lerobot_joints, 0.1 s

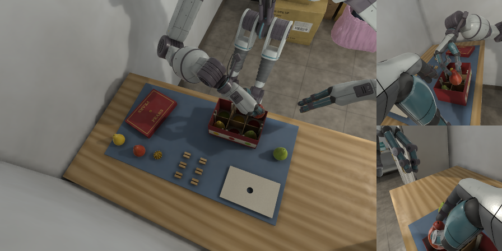R joints 54 18 -52 117 63 -71 30, 458 215 193, -47 39 -79, 61 79 3, 10, tips 21 36 153, 24 77 155, 9 56 79. L joints -7 50 44 129 104 -86 -21, 385 401 274, -9 -33 -94, -72 67 -17, 119, tips 21 14 152, 30 -130 154, 6 -130 154. Torso joints 511. Base. Camera 930 300 965, -30 -34 -89, -55 83 -13
{"right_j1.pos": 54.1, "right_j2.pos": 18.0, "right_j3.pos": -51.8, "right_j4.pos": 116.9, "right_j5.pos": 63.4, "right_j6.pos": -70.7, "right_j7.pos": 30.1, "right_grip.pos": 9, "right_thumb_x.pos": 21.4, "right_thumb_y.pos": 35.6, "right_thumb_z.pos": 152.5, "right_index_x.pos": 23.6, "right_index_y.pos": 76.6, "right_index_z.pos": 154.6, "right_middle_x.pos": 8.9, "right_middle_y.pos": 56.0, "right_middle_z.pos": 78.9, "left_j1.pos": -6.9, "left_j2.pos": 50.0, "left_j3.pos": 44.0, "left_j4.pos": 128.9, "left_j5.pos": 104.3, "left_j6.pos": -85.6, "left_j7.pos": -20.9, "left_grip.pos": 100, "left_thumb_x.pos": 21.4, "left_thumb_y.pos": 13.6, "left_thumb_z.pos": 151.9, "left_index_x.pos": 29.9, "left_index_y.pos": -129.7, "left_index_z.pos": 153.6, "left_middle_x.pos": 5.8, "left_middle_y.pos": -130.2, "left_middle_z.pos": 154.5, "t1.pos": 510.9, "forward.pos": 0.0, "left.pos": 0.0, "turn_left.pos": 0.0}

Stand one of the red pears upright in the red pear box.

{"right_j1.pos": 53.8, "right_j2.pos": 18.0, "right_j3.pos": -52.2, "right_j4.pos": 115.9, "right_j5.pos": 63.9, "right_j6.pos": -70.4, "right_j7.pos": 29.0, "right_grip.pos": 0, "right_thumb_x.pos": 23.6, "right_thumb_y.pos": 48.7, "right_thumb_z.pos": 148.9, "right_index_x.pos": 25.7, "right_index_y.pos": 64.0, "right_index_z.pos": 151.5, "right_middle_x.pos": 8.9, "right_middle_y.pos": 56.2, "right_middle_z.pos": 78.9, "left_j1.pos": -6.9, "left_j2.pos": 50.0, "left_j3.pos": 44.0, "left_j4.pos": 128.9, "left_j5.pos": 104.3, "left_j6.pos": -85.6, "left_j7.pos": -20.9, "left_grip.pos": 100, "left_thumb_x.pos": 21.3, "left_thumb_y.pos": 13.5, "left_thumb_z.pos": 151.9, "left_index_x.pos": 29.9, "left_index_y.pos": -129.5, "left_index_z.pos": 153.6, "left_middle_x.pos": 5.8, "left_middle_y.pos": -130.0, "left_middle_z.pos": 154.5, "t1.pos": 510.9, "forward.pos": 0.0, "left.pos": -0.1, "turn_left.pos": 0.0}
